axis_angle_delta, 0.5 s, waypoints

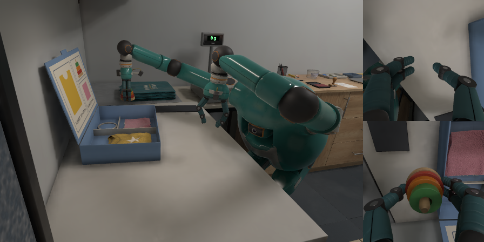R 529 -533 873, 0 1 -100, 44 90 1, 62, tips 0 -39 145, 12 40 146, -12 40 146. L 425 -24 901, 8 -2 -100, 65 -76 7, 35, tips 0 27 145, 12 -26 146, -12 -26 146. Base. Camera 995 537 1243, -56 -73 -40, -80 59 4

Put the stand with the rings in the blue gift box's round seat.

right position: 13.3 7.2 -1.3; rotation: -0.94 -0.32 0.10 0.4; gripper: 4.7; thumb: 0.0 1.7 -0.3; index: 0.0 -1.4 -0.2; middle: 0.0 -1.3 -0.2
left position: 0.0 0.0 0.0; gripper: 3.5; thumb: 0.0 0.1 0.0; index: 0.0 0.0 0.0; middle: 0.0 0.0 0.0
base: 0.0 0.0 0.0
